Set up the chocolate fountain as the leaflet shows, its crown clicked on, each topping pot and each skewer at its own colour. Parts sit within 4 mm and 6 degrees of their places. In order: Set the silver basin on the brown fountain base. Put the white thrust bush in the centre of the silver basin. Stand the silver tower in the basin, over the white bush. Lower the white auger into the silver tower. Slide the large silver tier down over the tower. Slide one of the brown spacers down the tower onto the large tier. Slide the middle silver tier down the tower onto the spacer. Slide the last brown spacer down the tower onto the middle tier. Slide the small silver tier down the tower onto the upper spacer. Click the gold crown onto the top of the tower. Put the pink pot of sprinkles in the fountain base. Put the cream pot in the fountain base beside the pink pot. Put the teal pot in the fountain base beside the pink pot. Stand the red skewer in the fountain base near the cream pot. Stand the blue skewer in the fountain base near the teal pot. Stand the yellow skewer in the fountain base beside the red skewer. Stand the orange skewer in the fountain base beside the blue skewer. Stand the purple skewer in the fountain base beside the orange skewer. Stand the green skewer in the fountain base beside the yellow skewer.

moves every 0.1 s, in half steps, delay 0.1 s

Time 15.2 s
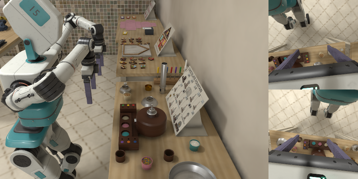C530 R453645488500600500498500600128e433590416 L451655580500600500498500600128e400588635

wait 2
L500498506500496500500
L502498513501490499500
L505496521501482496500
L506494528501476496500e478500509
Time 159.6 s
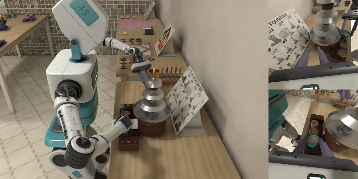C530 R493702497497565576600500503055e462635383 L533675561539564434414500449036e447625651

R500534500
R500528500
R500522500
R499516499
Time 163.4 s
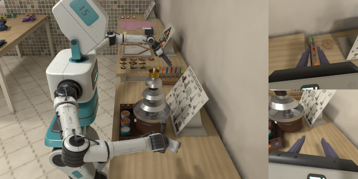C530 R552690453537564567587500451074e458631382 L579678656563578503503502400036e462623645

L507518498
L513530498500500503500
L517538500
L517536500
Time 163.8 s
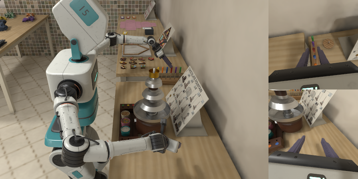C530 R552690453537564567587500451074e458631382 L581683655562578503503502400036e466624644

L513528501
L510522501
L508518500
L503512500
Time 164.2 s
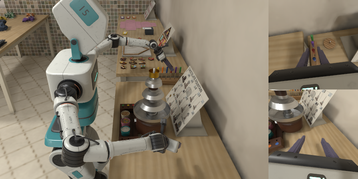C530 R552690453537564567587500451074e458631382 L584690655562578503503502400036e469626642

hold
hold
L501500501501498501463
hold
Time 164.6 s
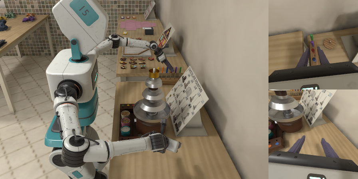C530 R552690453537564567587500451074e458631382 L584690656562578503503502400036e469626642

L500500500500500500500
hold
hold
hold
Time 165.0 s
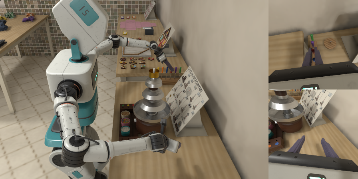C530 R552690453537564567587500451074e458631382 L584690656562579504503502400011e469626642

hold
hold
L500484500e499484499
L501466499e500482500
L503448497e500486500
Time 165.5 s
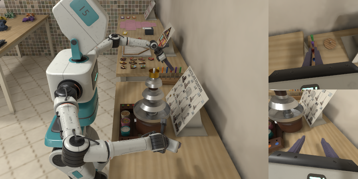C530 R552690453537564567587500451074e458631382 L585687656562579504503502400011e469624642

L500442494500502500500e494478500
L487436474500514500500e480480509
L470434450500526500500e465482517
L454448429499530499500e450492524
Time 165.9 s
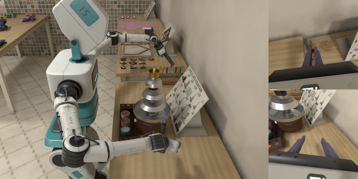C530 R552690453537564567587500451074e458631382 L581673650562578498493502400011e465620644

L444464414497532500500e447502524
L439476407499534501500e448504520
L436484404499536501500e451506517
L436492404499534501500
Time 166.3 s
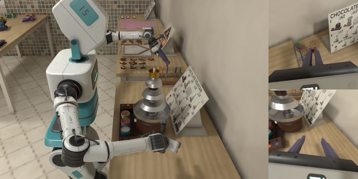C530 R552690453537564567587500451074e458631382 L568667630560578482469502405011e453621649

L435494406497534500500
L434498404497536500500
L432502403497536500500
L431506404499534501500
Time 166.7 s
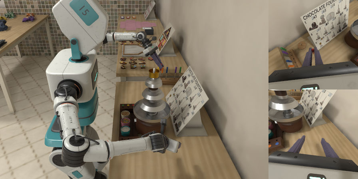C530 R552690453537564567587500451074e458631382 L553666609554577467445502416011e445623651

L431508407499534501500
L432510406497536500500
L431510407496534502500
L428510407497534503500
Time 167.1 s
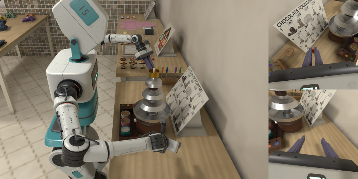C530 R552690453537564567587500451074e458631382 L538668589543577453426501433011e441625652

L428508407499534501500
L429508409499536501500
L428510410499536501500
L430514411499534501500
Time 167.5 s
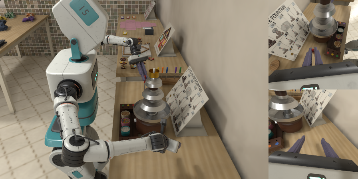C530 R552690453537564567587500451074e458631382 L521670568529577444411501455011e442625652

L431516413497534500500e522490494
L438522425497530500500e525490494
L450524442499524501500e524492495
L468520464499516501500
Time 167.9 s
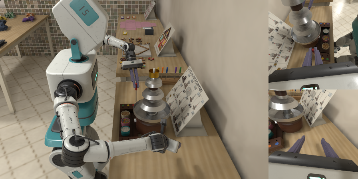C530 R552690453537564567587500451074e458631382 L507674552515577438403500476011e448623650

L488510483
L497504497500502500500
L500500500
hold
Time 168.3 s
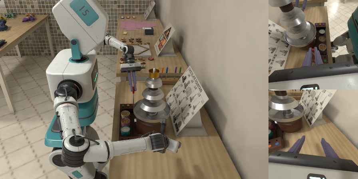C530 R552690453537564567587500451074e458631382 L506676550513577437402500479011e449623650

hold
hold
L500508500
L500518500
L500522500
